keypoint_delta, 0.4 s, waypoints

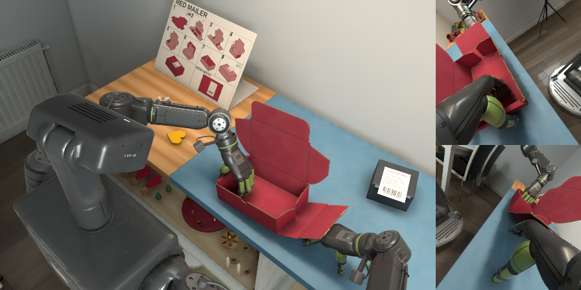R 281 1006 566, -12 99 11, -71 -16 68, 96, tips 15 -12 123, 21 102 125, 4 106 125, -13 107 121, -28 103 103. L 39 1006 793, -16 99 -4, -73 -10 68, 48, tips 15 -14 124, 21 -78 126, 5 -77 124, -12 -77 122, -27 -81 109. Base. Camera 1893, 0 72 70, 100 0 0

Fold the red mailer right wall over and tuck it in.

R500500500t500500500i500504499m500502500r500500500l500501499 L501505499496498503503500497t500499500i500499500m499493502r500497500l500500500 B500500500
